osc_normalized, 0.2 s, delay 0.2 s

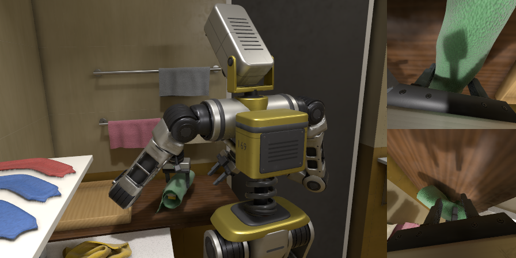R 332 4 93, 33 60 -73, -89 -8 -46, 45. L 352 158 80, 18 -9 -98, 42 91 0, 70. Base. Camera -696 439 571, 92 -31 -23, -33 -94 -3

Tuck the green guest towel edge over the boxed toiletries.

[0.000, 0.000, 0.000, 0.000, 0.000, 0.000, 0.18, 0.000, 0.000, 0.000, 0.000, 0.000, 0.000, -0.23, 0.000, 0.000, 0.000]
